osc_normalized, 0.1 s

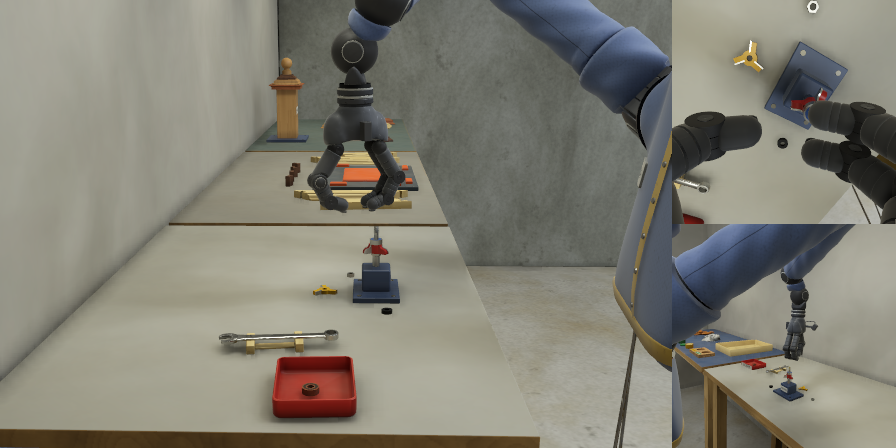R 614 -64 153, -1 -1 -100, -85 -52 1, 30, tips 0 -27 159, 15 26 160, -15 24 160. Base. Camera 448 1229 440, 15 -96 -23, -99 -15 -1

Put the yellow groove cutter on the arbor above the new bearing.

[0.060, 0.000, -0.085, 0.008, 0.004, 0.272, 0.60, 0.000, 0.000, 0.000, 0.000, 0.000, 0.000, 0.000, 0.000, 0.000, 0.000, 0.000, 0.000]
